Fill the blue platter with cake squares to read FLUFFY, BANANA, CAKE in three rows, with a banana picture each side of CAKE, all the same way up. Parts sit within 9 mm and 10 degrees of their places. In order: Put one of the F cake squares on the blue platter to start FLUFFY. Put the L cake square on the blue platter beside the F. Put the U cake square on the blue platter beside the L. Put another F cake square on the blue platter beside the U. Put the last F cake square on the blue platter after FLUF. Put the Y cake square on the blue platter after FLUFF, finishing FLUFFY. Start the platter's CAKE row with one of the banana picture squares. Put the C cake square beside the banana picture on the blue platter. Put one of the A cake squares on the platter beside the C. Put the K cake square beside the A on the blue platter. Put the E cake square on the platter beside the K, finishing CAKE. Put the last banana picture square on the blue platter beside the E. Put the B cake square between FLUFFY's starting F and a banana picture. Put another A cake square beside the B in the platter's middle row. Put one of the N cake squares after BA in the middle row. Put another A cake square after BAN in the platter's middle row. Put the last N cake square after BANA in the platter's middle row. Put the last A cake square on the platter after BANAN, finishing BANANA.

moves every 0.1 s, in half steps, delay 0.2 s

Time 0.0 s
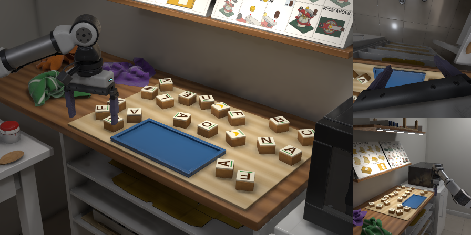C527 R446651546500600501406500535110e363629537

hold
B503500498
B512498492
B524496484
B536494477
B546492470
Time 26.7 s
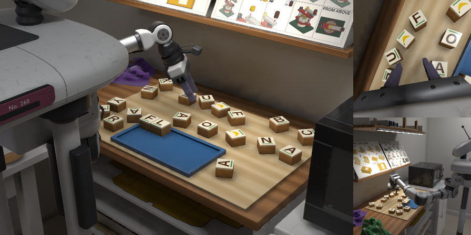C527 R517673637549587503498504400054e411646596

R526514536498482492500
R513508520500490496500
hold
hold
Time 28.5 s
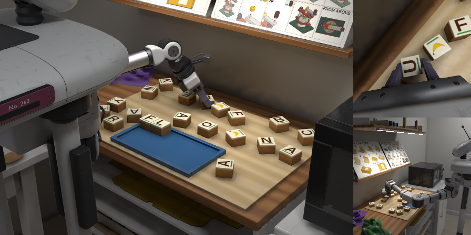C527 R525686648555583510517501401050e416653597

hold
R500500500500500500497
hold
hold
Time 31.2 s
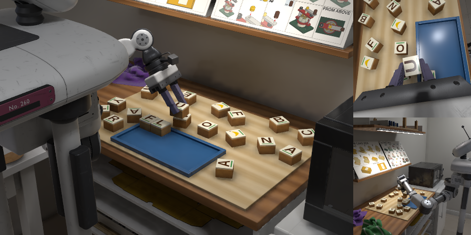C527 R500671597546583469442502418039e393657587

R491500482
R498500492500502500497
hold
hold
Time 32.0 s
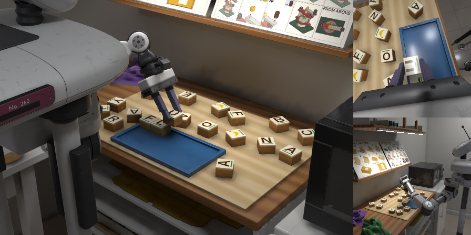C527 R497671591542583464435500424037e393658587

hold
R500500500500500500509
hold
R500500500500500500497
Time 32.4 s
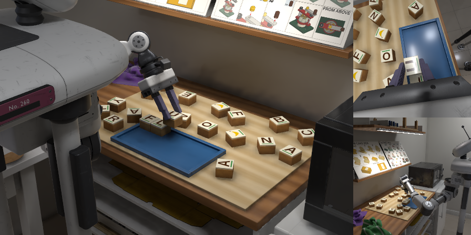C527 R497671591542583464435501424037e393658587

hold
hold
R498504501499502498509
R498514501499502498497
R498532501
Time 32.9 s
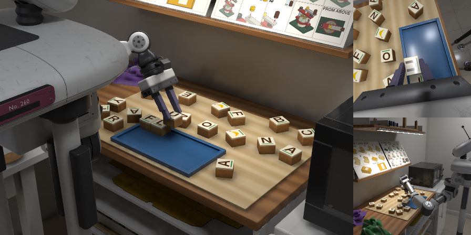C527 R497671591542583464435501424037e393658587

R500548500
R499546503
R499536503
R498522501
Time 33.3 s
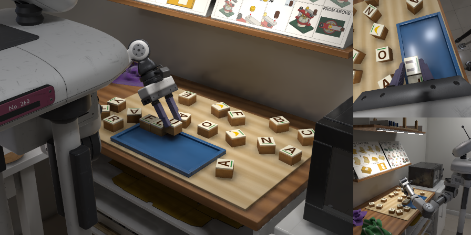C527 R496678591542583464434501425036e392663586

R498512501500500500512
hold
hold
hold
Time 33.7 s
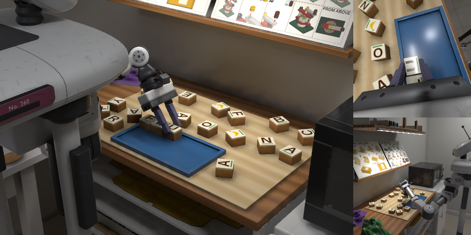C527 R496682591543583464434501425036e391666584

hold
hold
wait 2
R500500500
hold
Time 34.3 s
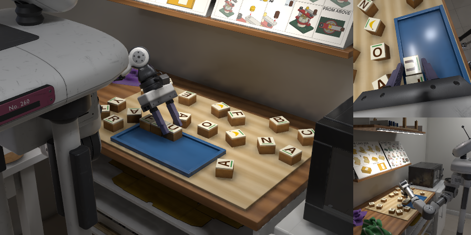C527 R496683592543583464434501425048e391666584

hold
R500492500
R500482500
R500470500
R501462502
R511464508501494502500
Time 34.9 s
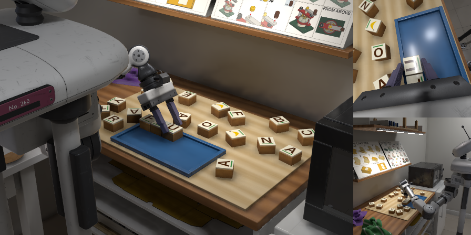C527 R496681592543583464434501425048e391665585

R525474514501486506506
R546486523502478508500
R566496535503468510500
R585500545504456512500
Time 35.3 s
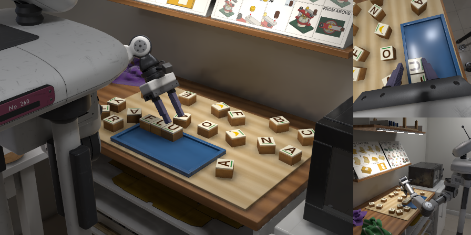C527 R500673593542584467439499420048e396657589

R598500552505448513500
R607500556504444512500
R611502558504442507500
R605506557505444504500
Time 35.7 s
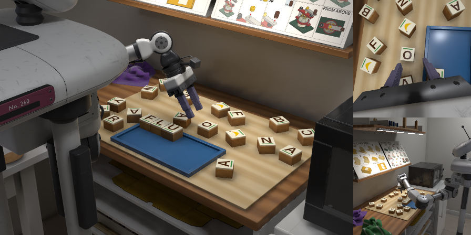C527 R519673603543589483468497405054e411646596

R595512551505450502500
R576518541504458500500
R557522531504468498500
R535516520504480498500
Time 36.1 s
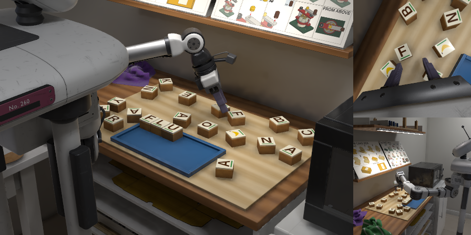C527 R540675614543590502506499400054e428639599

R517508511502490499500
R505502504
hold
hold
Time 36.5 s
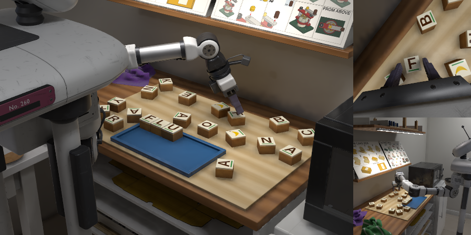C527 R547677618543590509519500402054e433638600

R500500500
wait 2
R500510500
R500520500
R500532500
R500540500502498499497
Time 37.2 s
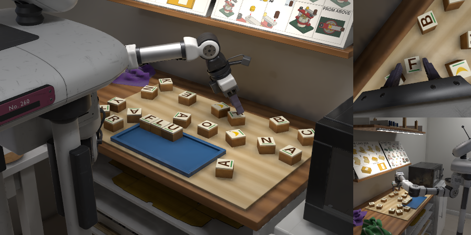C527 R547678618543590509519500402054e433639600

R500534500502498499496
R500520500500500500500
R500508500500500500497
hold
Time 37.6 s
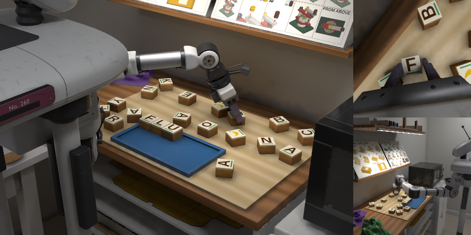C527 R547685618544590510520501402050e432642600

R500500500500500500497
R500500500
R500500500500500500497
hold
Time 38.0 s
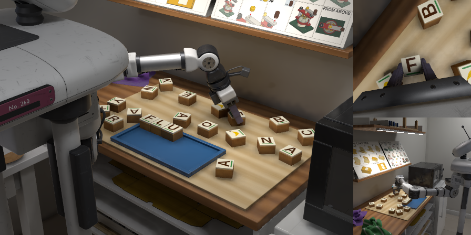C527 R547686618544590510520501402045e432642600

hold
hold
R500500500500500500497
R500500500500500500496
hold
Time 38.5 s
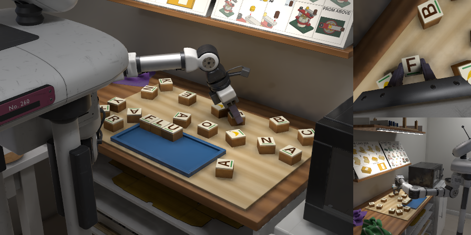C527 R547686618544589510520501402042e432642600

hold
R500494500
R500484500
R500470500
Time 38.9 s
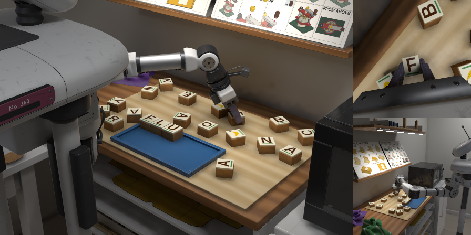C527 R547686618544590509520501402039e432642600

R499458498
R492450493500496500500
R480448484500490500500
R463456470500484500500
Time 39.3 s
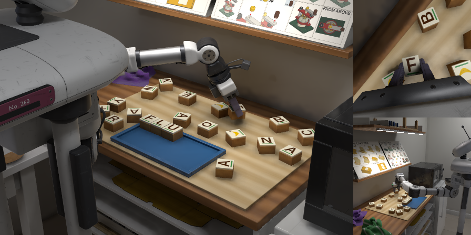C527 R547679618544590510520501402039e432639600

R447468456498476501500
R432482441498468501500e440474485
R421492433500464500500
R414498428500460500500
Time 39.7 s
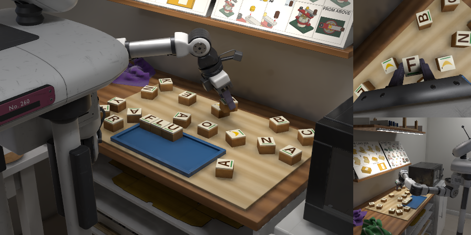C527 R538671610542590515534500406039e425632598

R412500425500460500500
R416502427498462501500
R424502434498464501500
R439502449498470501500
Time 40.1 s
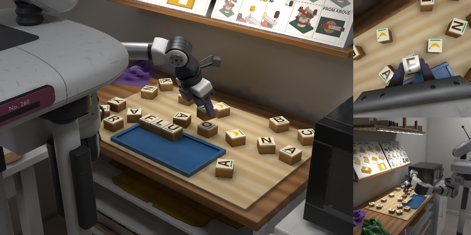C527 R517671593535589528562500422039e407624591

R454500461498478501500
R473502476498488501500
R486502487500494500500
hold
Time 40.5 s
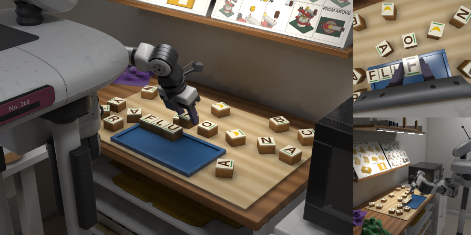C527 R507671584530590533574500433039e402621588

hold
R500500500
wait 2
R500514500
R499528498
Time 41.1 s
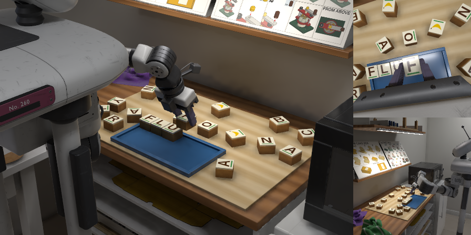C527 R506671583529590534575500434039e401620587

R499542498
R500550500
R500548500501500502500
R501536502
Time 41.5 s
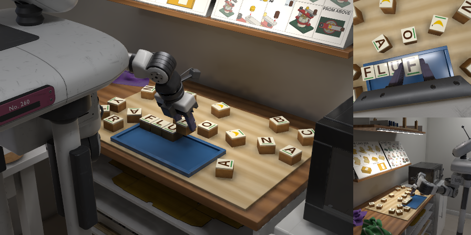C527 R506677583529590533575500434039e402622588

R503522501
R502512504500500500509
hold
hold
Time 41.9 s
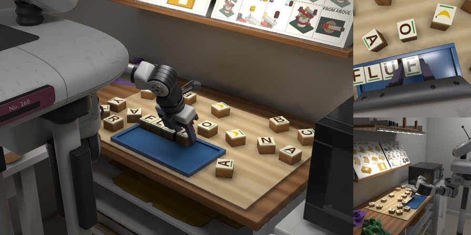C527 R506685583529590534575501434039e403625590

hold
hold
hold
hold
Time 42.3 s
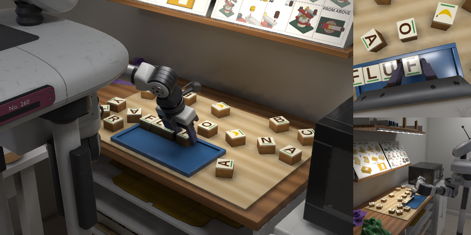C527 R506685584529590534575501434048e403625590

hold
R500490500
R500480500
R500468500
R498462501
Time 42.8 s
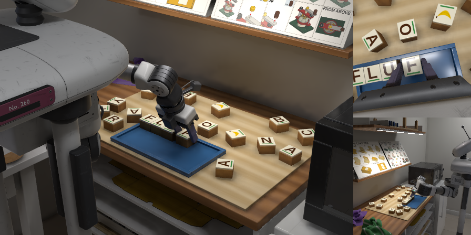C527 R506683584529590534575501434048e403624589

R490460507496496500500
R479464516493492499506
R459476529491486500500
R439488539487482500500
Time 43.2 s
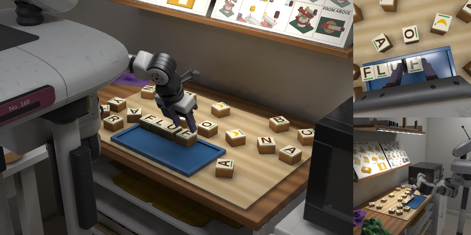C527 R505676585528590533576500435048e401622588

R423496551481476503500
R411500562480470504500
R404500565480468504500e437526459
R400500567480466504500
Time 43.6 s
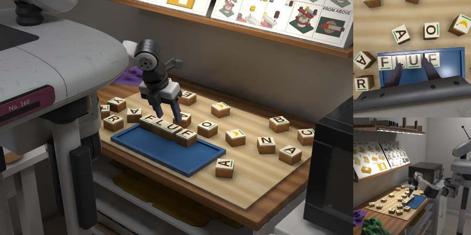C527 R491673594522594526585494448054e389625582

R400500567479466507500
R400502567480466509500
R400504567482466509500
R400506567482466509500
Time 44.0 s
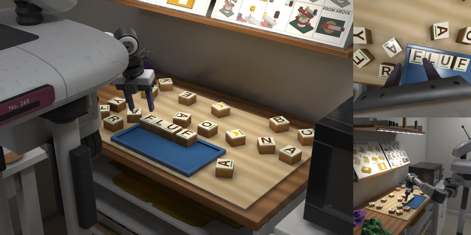C527 R470673609514598516596491472054e377629573

R406512562485468510500
R415518557487470509500
R432520546489476508500
R450520534492482506500
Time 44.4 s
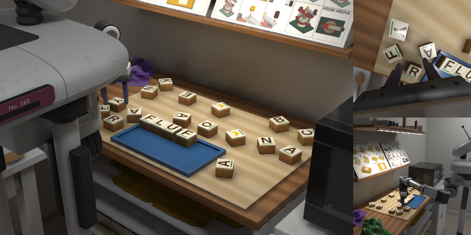C527 R447676624504600504600496500054e373629568

R470514521497490506500
R485508510499494503500
R496502505501498502500
hold
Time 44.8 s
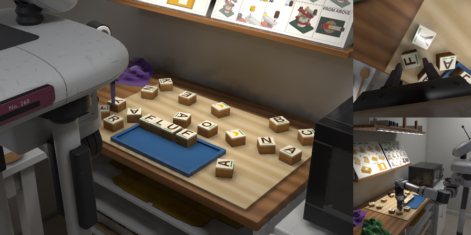C527 R440679629500600500600500509054e373629568

hold
R500500500
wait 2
R499508498
R501518497
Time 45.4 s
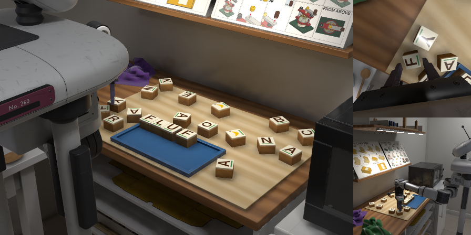C527 R439679629500600501600500510054e373629568

R501532497
R500540500500500500497
R500534500
R500522500
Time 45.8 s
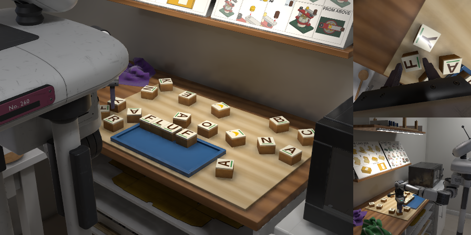C527 R439685629500600501600500510054e372632568

hold
R500502500500500500497
hold
R500500500500500500497
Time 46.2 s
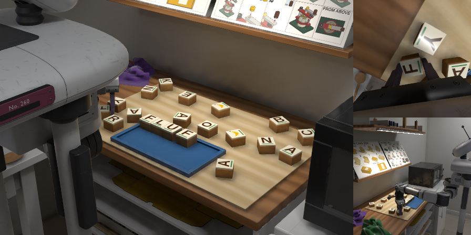C527 R439688629500600501600500510048e372633568

hold
R500500500500500500497
hold
hold
